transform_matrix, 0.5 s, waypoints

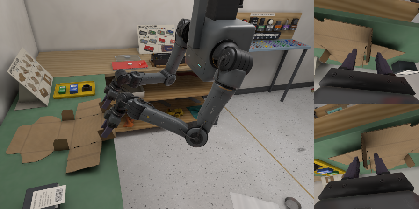R 550 -162 920, 53 -3 -85, 6 100 0, 44. L 563 81 923, 53 -3 -85, 6 100 0, 56. Base. Camera 547 899 1632, -24 -79 -56, -96 26 5
right matrix: -0.848 0.060 0.527 0.550 0.050 0.998 -0.033 -0.162 -0.528 -0.001 -0.849 0.920; gripper: 0.044
left matrix: -0.847 0.059 0.528 0.563 0.049 0.998 -0.033 0.081 -0.529 -0.002 -0.849 0.923; gripper: 0.056
base: 0.000 0.000 0.000

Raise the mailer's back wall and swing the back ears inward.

right matrix: -0.847 0.062 0.527 0.550 0.052 0.998 -0.035 -0.162 -0.528 -0.002 -0.849 0.916; gripper: 0.039
left matrix: -0.847 0.060 0.528 0.565 0.049 0.998 -0.036 0.080 -0.529 -0.004 -0.848 0.917; gripper: 0.051
